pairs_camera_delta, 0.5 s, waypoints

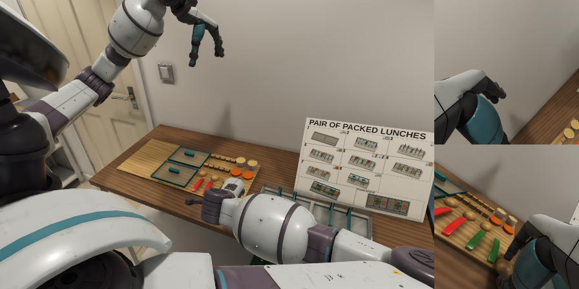R 66 216 894, 19 63 75, 39 -75 53, 16, tips 21 33 153, 23 84 155, 9 54 85. L -37 -314 863, 6 82 57, -66 46 -59, 119, tips 22 14 152, 30 -130 154, 6 -130 154. Base. Camera 716, -6 -82 -57

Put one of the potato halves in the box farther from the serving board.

R: position x=+0 y=+1 z=+1 rotation rx=-0.1 ry=+0.0 rz=+0.0 grip=-15 thumb thumb_x=+1 thumb_y=+8 thumb_z=-1 index index_x=+1 index_y=-9 index_z=-2 middle middle_x=+0 middle_y=+0 middle_z=+2 | L: position x=+0 y=+0 z=+0 | base forward=+0 left=+0 turn_left=+0.0
